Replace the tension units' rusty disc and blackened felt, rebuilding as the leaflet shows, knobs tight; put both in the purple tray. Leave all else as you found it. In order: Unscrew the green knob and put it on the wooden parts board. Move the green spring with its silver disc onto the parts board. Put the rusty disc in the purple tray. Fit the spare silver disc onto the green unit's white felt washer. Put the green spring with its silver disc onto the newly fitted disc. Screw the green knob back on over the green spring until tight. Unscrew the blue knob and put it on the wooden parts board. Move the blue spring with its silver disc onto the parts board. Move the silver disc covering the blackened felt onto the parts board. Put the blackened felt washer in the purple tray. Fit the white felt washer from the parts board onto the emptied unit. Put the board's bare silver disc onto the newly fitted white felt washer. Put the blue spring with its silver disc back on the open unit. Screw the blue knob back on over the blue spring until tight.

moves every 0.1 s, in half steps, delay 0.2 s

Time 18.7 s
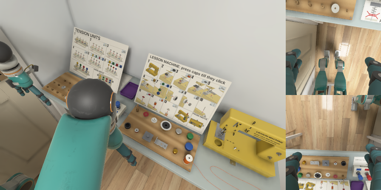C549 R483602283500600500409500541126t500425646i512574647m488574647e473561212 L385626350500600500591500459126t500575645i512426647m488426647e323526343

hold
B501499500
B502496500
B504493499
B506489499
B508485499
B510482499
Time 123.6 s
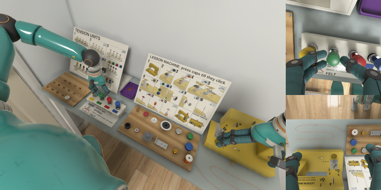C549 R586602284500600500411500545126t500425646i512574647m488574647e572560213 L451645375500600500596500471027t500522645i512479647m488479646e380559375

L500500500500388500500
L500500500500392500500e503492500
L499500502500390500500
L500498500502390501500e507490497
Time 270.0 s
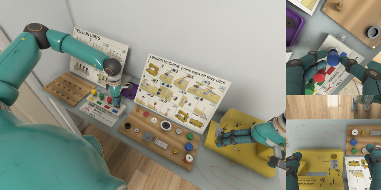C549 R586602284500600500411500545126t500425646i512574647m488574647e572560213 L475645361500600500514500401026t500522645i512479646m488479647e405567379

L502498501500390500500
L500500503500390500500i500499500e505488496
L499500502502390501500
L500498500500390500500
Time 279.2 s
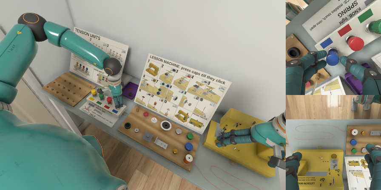C549 R586602284500600500411500545126t500425646i512574647m488574647e572561213 L475645362500600500453500588027t500522646i512479646m488478647e407557376

L500500500500472500500
hold
hold
hold
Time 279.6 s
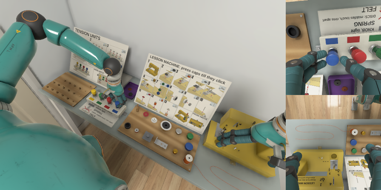C549 R586602284500600500411500545126t500425646i512574647m488574647e572561213 L475645362500600500419500559027t500522646i512479646m488478647e408555375

L500500500500502500500t500494500i500504501m500506500
L500500500500504500500
L500500500500510500500t500494500i500505500m500506500
L500500500500520500500t500500499i500506500m500506500
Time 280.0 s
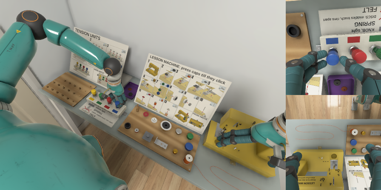C549 R586602284500600500411500545126t500425646i512574647m488574647e572561213 L475645362500600500420500559022t500520646i512480647m488481647e408555375

L500500500500538500500t500496499i500503499m500503499e500500500
L500500500500558500500t500491497i500506498m500505498
L500502500500580500500t500485495i500509496m500508496
L500500500499598502500t500485494i500511496m500510496
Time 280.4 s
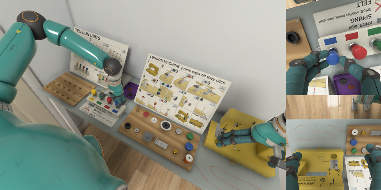C549 R586602284500600500411500545126t500425646i512574647m488574647e572561213 L475645362500600500434500575019t500519646i512483647m488484647e408556375

L500500500500606500500t500485494e498510503
L500500500500606500500
L498500499500606500500i500511496
L498500499500606500500
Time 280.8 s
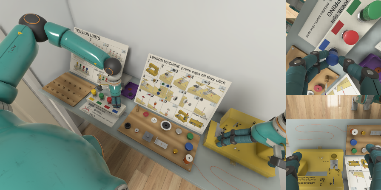C549 R586602284500600500411500545126t500425646i512574647m488574647e572561213 L475645362500600500500500600016t500517646i512483647m488484647e407558376

L498500499500606500500e495510504
L497500500500608500500
L497500500500606500500
L497500500500604500500e499506502
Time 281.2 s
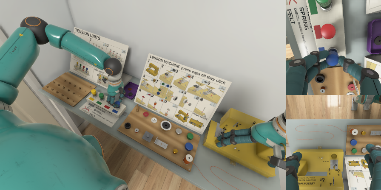C549 R586602284500600500411500545126t500425646i512574647m488574647e572561213 L476645362500600500572500570016t500517646i512483647m488485647e406561377

L497500500500604500500
L497500500500606500500
L497500500500606500500
L499500502500606500500e496506502
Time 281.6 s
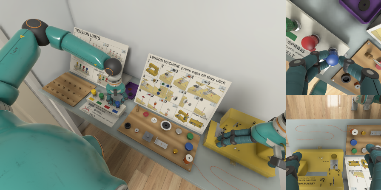C549 R586602284500600500411500545126t500425646i512574647m488574647e572561213 L476645361500600500600500498016t500517646i512483647m488485647e406563378

L498500503500606500500
L498500503500604500500
L498500503500606500500e497502500
L498500503500606500500
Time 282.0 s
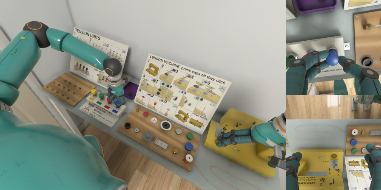C549 R586602284500600500411500545126t500425646i512574647m488574647e572561213 L476645361500600500569500427016t500517646i512483647m488485646e406565378

L499500502500606500500
L499500502498606499500
L499500502498606499500e496506502
L499500502500606500500
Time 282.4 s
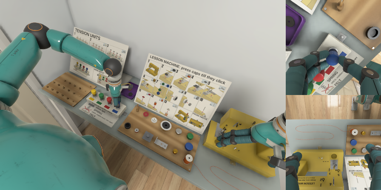C549 R586602284500600500411500545126t500425646i512574647m488574647e572561213 L475645361500600500496500400016t500517646i512483647m488485646e405567379

L500500503500606500500
L500500503500604500500e497504500
L499500502498604499500
L500500500500602500500
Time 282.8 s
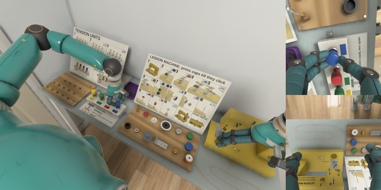C549 R586602284500600500411500545126t500425646i512574647m488574647e572561213 L475645361500600500426500432016t500517646i512483647m488485646e404569379

L500500500500580500500
L500500500500554500500
L500500500500526500500
L500500500500508500500
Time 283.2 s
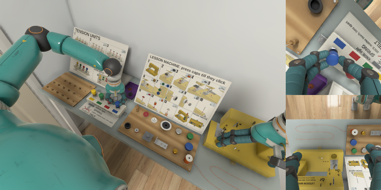C549 R586602284500600500411500545126t500425646i512574647m488574647e572560213 L475645361500600500400500492016t500517646i512483647m488485646e404570379

hold
hold
L500500500500498500500t500489496i500508498m500507498
L500500500500494500500t500496499i500503499m500502499
L500500500500484500500t500501500i500499500m500499500e504490498
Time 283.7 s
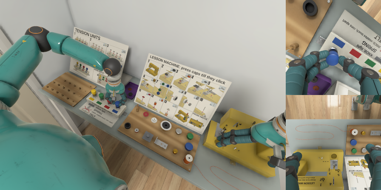C549 R586602284500600500411500545126t500425646i512574647m488574647e572560213 L475645362500600500400500499016t500517646i512483647m488485646e404570379

L500500500500468500500t500502500i500498500m500498500
L500500500500436500500t500503500i500497500m500497500
L501500498500406500500t500504500i500496500m500496500
L501500498500392500500
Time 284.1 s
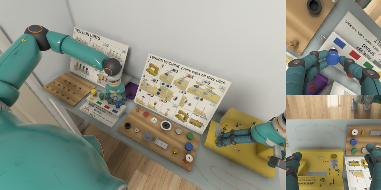C549 R586602284500600500411500545126t500425646i512574647m488574647e572561213 L475645362500600500401500486020t500519646i512482647m488483647e404569379

L500500500500392500500i500499500e504490498
L500500500500390500500
L502500501500390500500
L502500501500392500500
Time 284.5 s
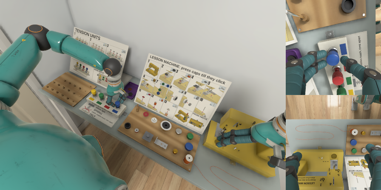C549 R586602284500600500411500545126t500425646i512574647m488574647e572561213 L475645361500600500437500422027t500523646i512478647m488479647e404568379

L500500500500390500500e505486496
L501500498500392500500
L501498498500390500500
L500500500500390500500
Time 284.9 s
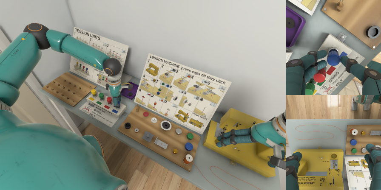C549 R586602284500600500411500545126t500425646i512574647m488574647e572561213 L475645361500600500514500401027t500523646i512479647m488479647e405566379

L500500503500392500500
L500500503500392500500e505488496
L499500502500388503500
L500500500502388501500
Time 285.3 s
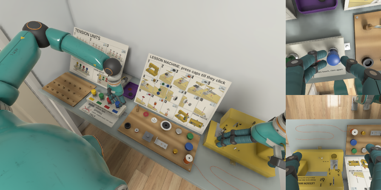C549 R586602284500600500411500545126t500425646i512574647m488574647e572561213 L475645361501600500582499442027t500523646i512479647m488479647e405565378

L500502500500392500500
L500500500500392500500e502488497
L499498502500390500500
L500498500500390500500
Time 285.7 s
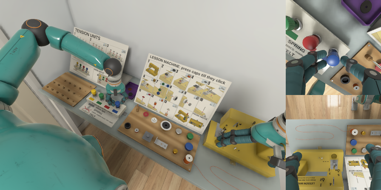C549 R586602284500600500411500545126t500425646i512574647m488574647e572561213 L475645362500600500598500521027t500523646i512479647m488479647e406563378

L500502500500390500500
L500500500500392500500e506484495
L498500499500392500500
L498500499500390500500
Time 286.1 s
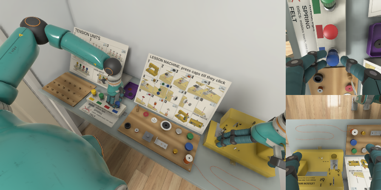C549 R586602284500600500411500545126t500425646i512574647m488574647e572560213 L475645362500600500551500586027t500523646i512479647m488479647e406561377

L500500500500390500500
L500498500500390500500e506486495
L500500500500394500500
L500500500500418500500
